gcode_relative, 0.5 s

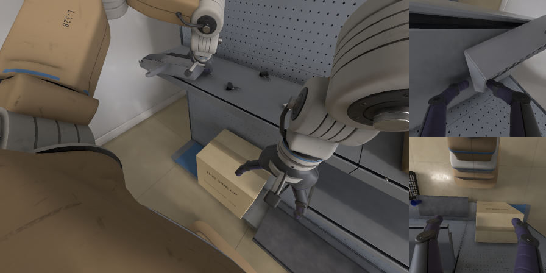R 282 32 930, 0 0 -100, 0 100 0, 126, tips 0 -74 146, 0 74 147. L 548 473 999, 53 55 -65, -26 83 50, 32, tips 0 25 146, 0 -24 147. Camera 90 54 1274, 49 43 -76, 66 -76 0

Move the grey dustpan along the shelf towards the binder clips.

T2 G91 G1 X0.0 Y0.0 Z0.0 A0.0 B0.0 C0.0 S14.9
T2 M100 (thumb) 0.0 -6.7 0.0
T2 M100 (index) 0.0 6.0 0.0
